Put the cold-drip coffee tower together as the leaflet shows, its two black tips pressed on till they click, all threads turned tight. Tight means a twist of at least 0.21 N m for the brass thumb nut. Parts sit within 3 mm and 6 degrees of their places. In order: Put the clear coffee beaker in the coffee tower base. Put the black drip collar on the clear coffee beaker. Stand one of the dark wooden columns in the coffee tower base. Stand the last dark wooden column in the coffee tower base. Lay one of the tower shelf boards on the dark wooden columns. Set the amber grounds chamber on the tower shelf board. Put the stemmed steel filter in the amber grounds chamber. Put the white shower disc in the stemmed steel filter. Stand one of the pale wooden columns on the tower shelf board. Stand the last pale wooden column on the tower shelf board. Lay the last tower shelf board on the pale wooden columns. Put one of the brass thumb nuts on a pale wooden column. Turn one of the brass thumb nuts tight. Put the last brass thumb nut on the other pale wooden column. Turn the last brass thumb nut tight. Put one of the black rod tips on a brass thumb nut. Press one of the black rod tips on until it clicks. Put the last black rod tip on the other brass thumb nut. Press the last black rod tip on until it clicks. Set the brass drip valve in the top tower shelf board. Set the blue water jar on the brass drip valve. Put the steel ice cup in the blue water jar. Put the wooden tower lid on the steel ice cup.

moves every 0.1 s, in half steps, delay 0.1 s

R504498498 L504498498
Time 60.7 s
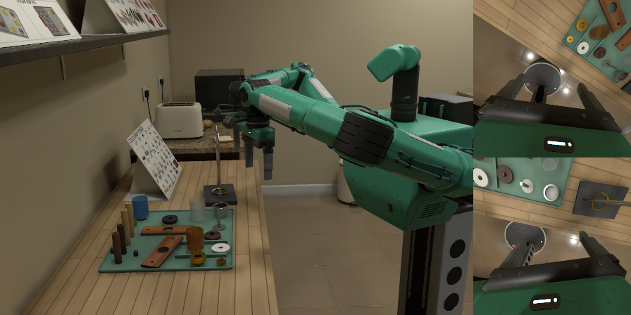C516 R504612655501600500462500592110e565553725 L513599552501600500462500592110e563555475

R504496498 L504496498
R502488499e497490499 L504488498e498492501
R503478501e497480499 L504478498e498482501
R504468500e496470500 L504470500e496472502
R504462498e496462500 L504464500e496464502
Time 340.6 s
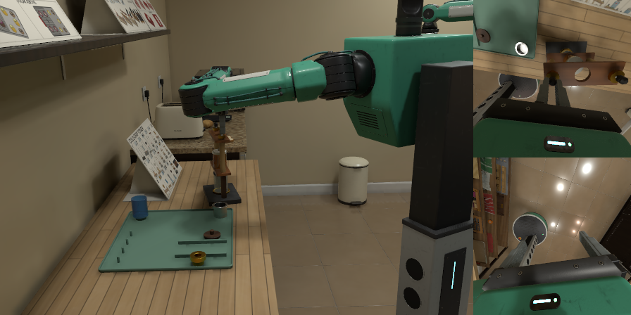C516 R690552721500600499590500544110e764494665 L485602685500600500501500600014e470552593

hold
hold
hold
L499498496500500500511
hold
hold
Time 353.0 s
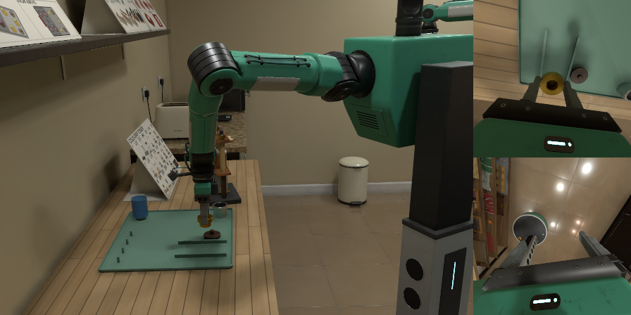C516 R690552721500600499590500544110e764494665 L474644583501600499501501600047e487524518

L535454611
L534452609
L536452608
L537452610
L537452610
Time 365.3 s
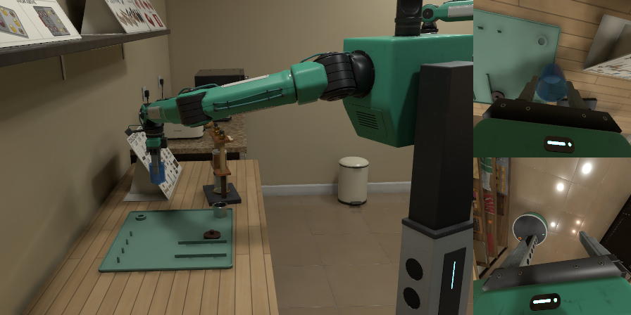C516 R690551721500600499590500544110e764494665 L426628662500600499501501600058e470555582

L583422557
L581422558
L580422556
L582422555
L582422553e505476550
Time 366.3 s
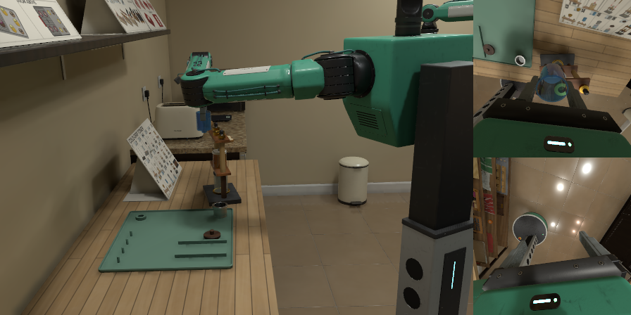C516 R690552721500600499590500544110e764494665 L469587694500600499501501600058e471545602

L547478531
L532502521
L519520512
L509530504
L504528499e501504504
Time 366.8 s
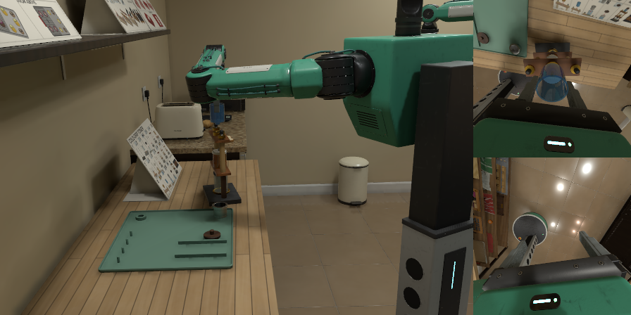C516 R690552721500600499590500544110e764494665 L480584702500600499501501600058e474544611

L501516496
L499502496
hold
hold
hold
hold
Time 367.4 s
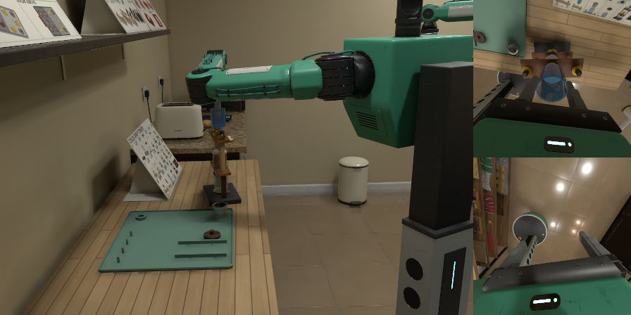C516 R690552721500600499590500544110e764494664 L480588702501600499501501600058e474545611

hold
L499498496
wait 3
L501500496
L501504496
L501508496
L501508498
L500508498
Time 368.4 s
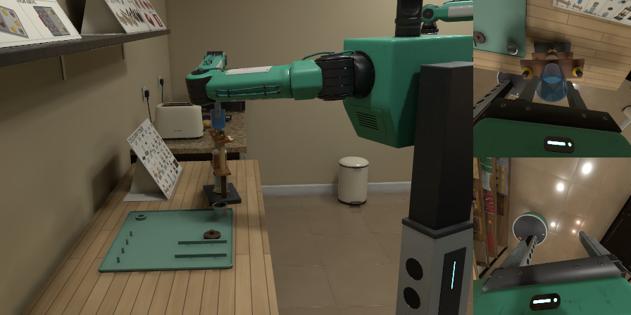C516 R690552721500600499590500544110e764494664 L480590702501600499501501600058e474546610

L500508498
L501508496
L501508496
L500508498
L500508498
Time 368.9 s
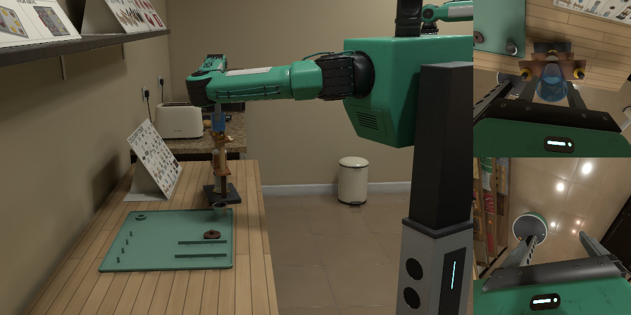C516 R690552721500600499590500544110e764494664 L480592702501600499501501600058e474547610

L501506498
hold
L500498498
L500498498
hold
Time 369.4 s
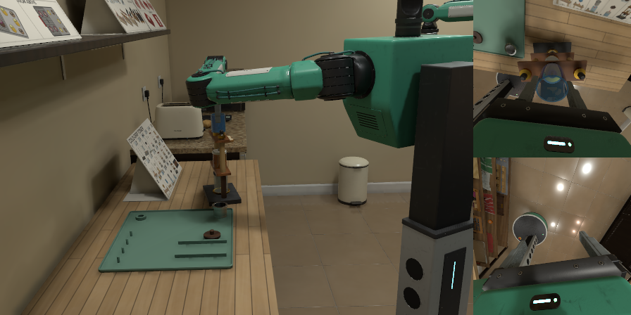C516 R690552721500600499590500544110e764494665 L480594702501600499501501600058e474548610

hold
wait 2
L501498496500500500513
hold
hold
L500498498
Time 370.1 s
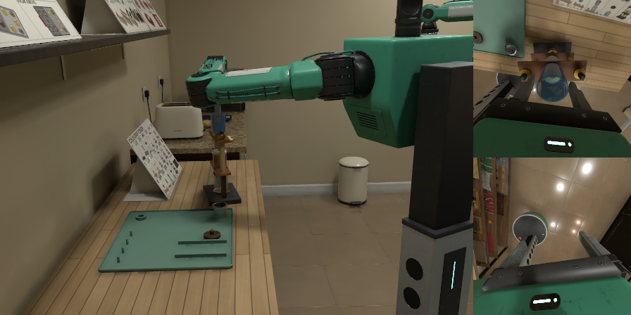C516 R690552721500600499590500544110e764494664 L480594702501600499501501600071e474548610

L508496498
L524492498
L547488496500500502500
L566484493501500504500
L573488487501500506504
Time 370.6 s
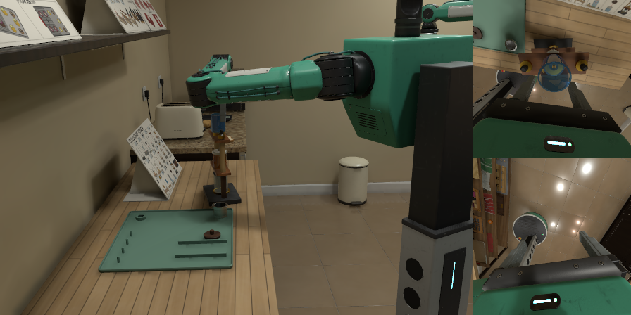C516 R690552721500600499590500544110e764494664 L487592702500600499501501600071e474548611

L573498479500500508500
L562514468501500510500
L545530457501500510500
L523548445499500511500e491510471
L503566433500500515500
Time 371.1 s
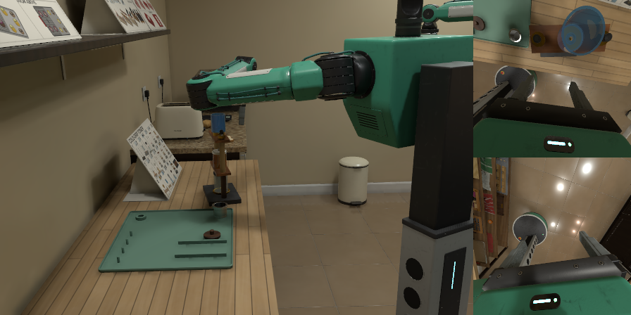C516 R690552721500600499590500544110e764494665 L504596694490600500501500600075e474550609

L489578424501500518500
L475588420499500521500
L469590419500500523500
L467592420500500525500
L466592418500500525500
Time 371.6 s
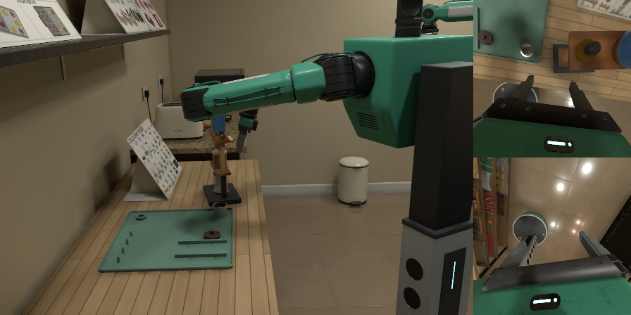C516 R690551721500600499590500544110e764494665 L499619674471596499501501600075e471555594

L466590418502500522500e496516445
L467588422501500518500
L467588428500500516500
L468582440500500515500
L470570456501500510500
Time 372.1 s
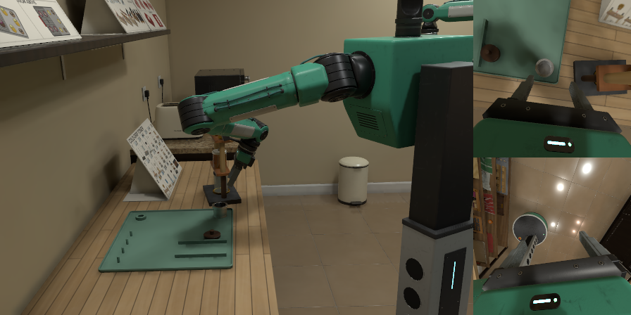C516 R690551721500600499590500544110e764494665 L490644653454589500501501600075e471561579

L475554474500500506500
L481538488
L487522497
L496508499
hold
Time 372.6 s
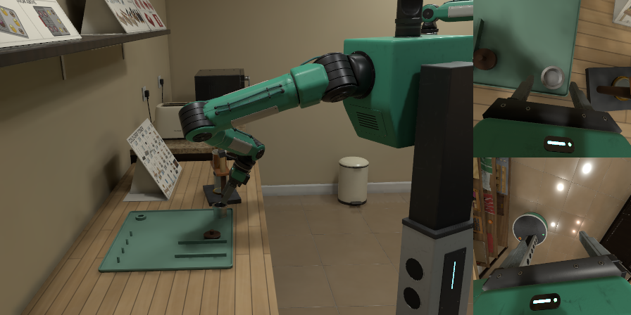C516 R690552721500600499590500544110e764494665 L484655648450587499501501600075e472565576

L501498498
hold
L496502499
L490512501e500498506
L486520502
L484524502
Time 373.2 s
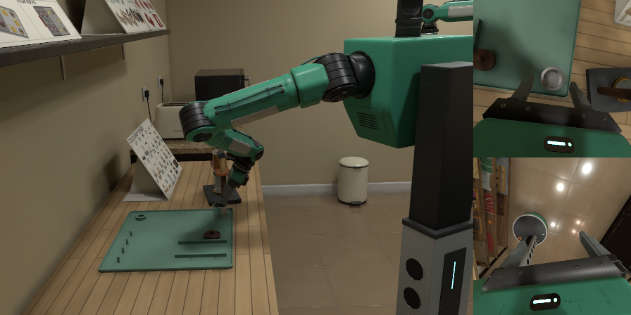C516 R690551721500600499590500544110e764494665 L484657648450587499501501600075e472565576

L485522500
L489516499
L495510497
hold
L500500498502500500478
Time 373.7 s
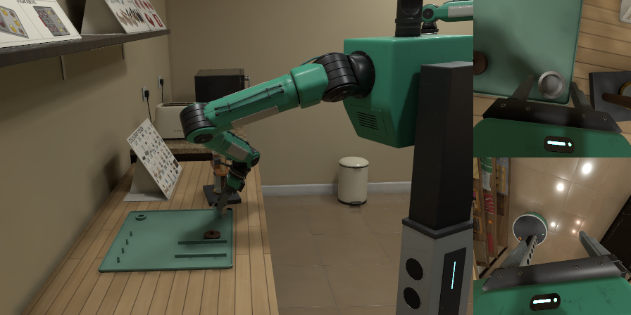C516 R690552721500600499590500544110e764494665 L480662649450587499501501600075e472567577

hold
L500498498500500500500
hold
L502496500
L502492500500500500493
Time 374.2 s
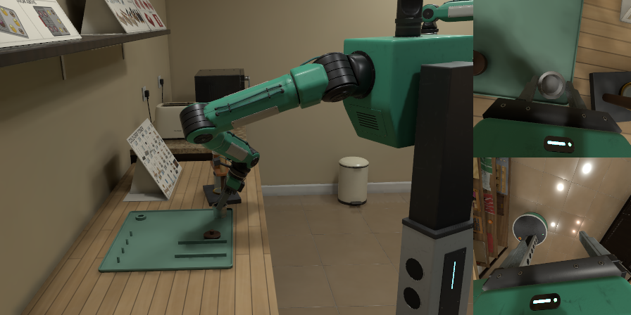C516 R690552721500600499590500544110e764494665 L480662649451587500501501600057e472567577

L500486498
L500480498500500500504
L500468500
L499452502
L490436509
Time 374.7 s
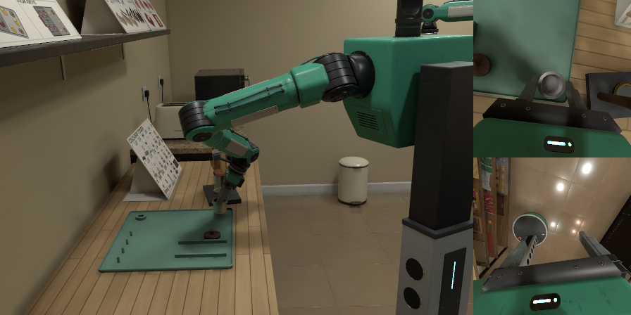C516 R690552721500600499590500544110e764494665 L480656649451587500501501600057e472565576

L480418520e491464496
L473402530e490458501
L466390536e490458502
L464386538
L462382539
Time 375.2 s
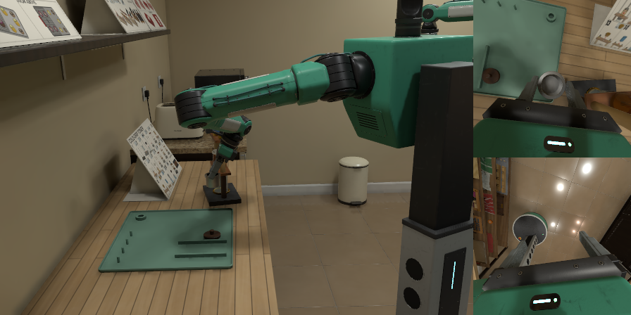C516 R690552721500600499590500544110e764494665 L473631657451587500501501600057e469555574

L462384539
L463382541
L465382542e497464528
L472384542e498464533
L481386548e500466549
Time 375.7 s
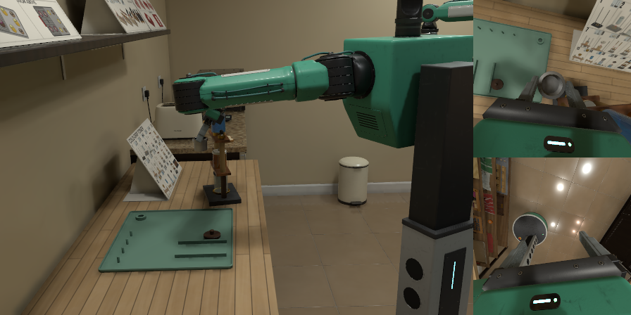C516 R690551721500600499590500544110e764494665 L462600669451587500501501600057e468546577

L494390555
L510400562
L527412565
L544430565
L559444568e522472585
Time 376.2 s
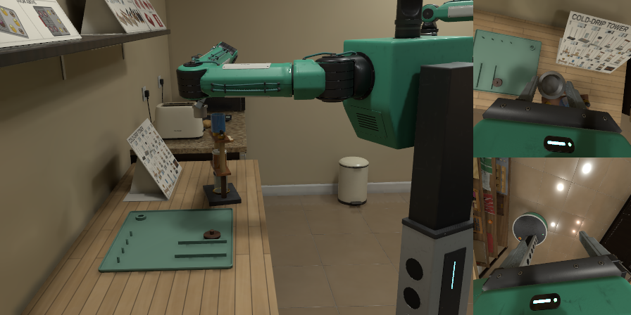C516 R690551721500600499590500544110e764495664 L464573686451587500501501600057e469538594

L562460563e524460576
L553478554e525450566
L542500541e521466548
L527520526e515490535
L514532513e506510517
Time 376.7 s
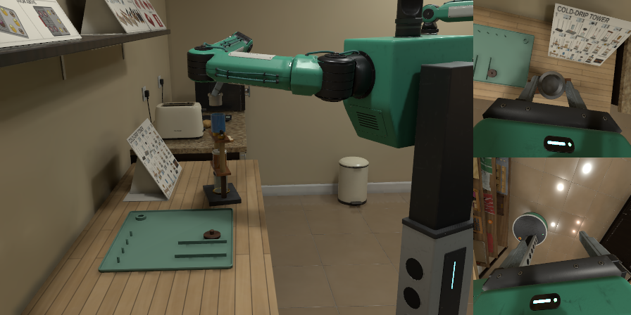C516 R690552722500600499590500544110e764494665 L478567701450587499501501600057e475528612

L503534503
L500524498
L501512496
L501500496
hold
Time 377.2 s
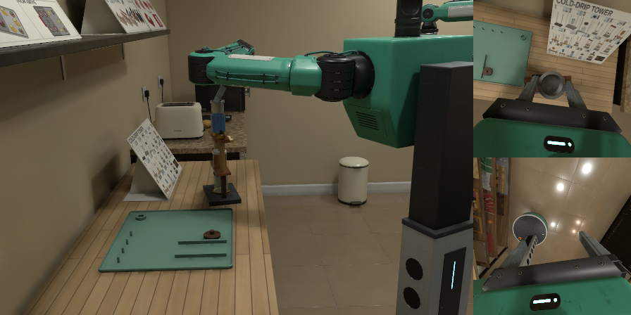C516 R690552721500600499590500544110e764494664 L479574702450587500501501600057e476531614

hold
L500500498
L500504498
L501506496
L503506495
L501506496
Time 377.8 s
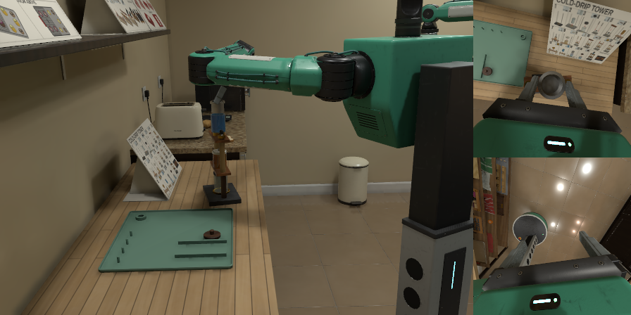C516 R690552721500600499590500544110e764494664 L479575702450587500501501600057e476531614

L501506496
L499508496
L500508498
L500508498
L500508498
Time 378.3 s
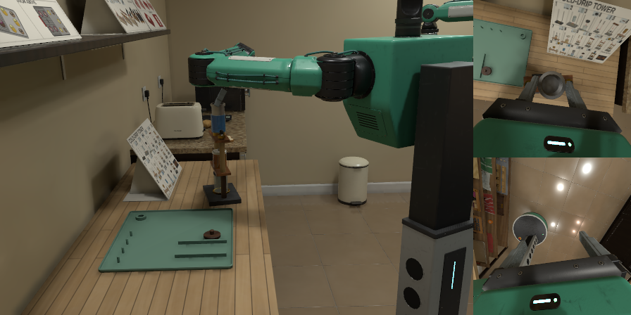C516 R690552721500600499590500544110e764494664 L479577702450587499501501600057e475533614

L499510496
L501510496
L501508498
L500508498
L500510498
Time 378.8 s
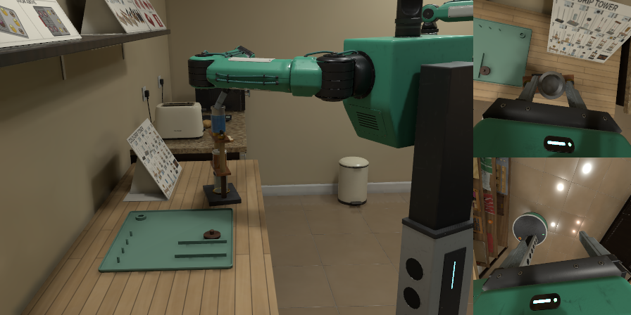C516 R690552721500600499590500544110e764494664 L479580702450587500501501600057e475534614

L499510496
L501508496
L501508496
L500508498
L500508498
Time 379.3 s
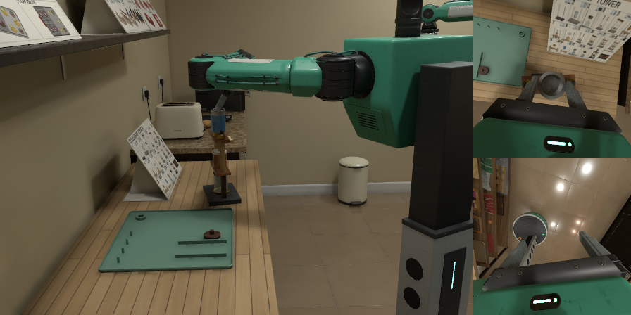C516 R690552721500600499590500544110e764494664 L479583702450587500501501600057e475535614

L500508498
L501508496
L501506496
hold
hold
